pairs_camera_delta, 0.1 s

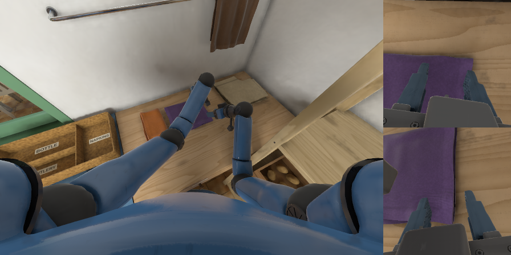R 124 -87 770, -46 -5 88, 83 -38 42, 51. L 22 -198 827, -21 9 97, 95 -21 23, 52. Base. Head 0 58. Camera 1464, 0 -53 -85

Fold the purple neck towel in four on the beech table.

R: position x=-3 y=+4 z=+8 rotation rx=+0.0 ry=+0.0 rz=+0.0 | L: position x=+20 y=+0 z=+16 rotation rx=-0.6 ry=-1.5 rz=+1.0 | base forward=+0 left=+0 turn_left=+0.0
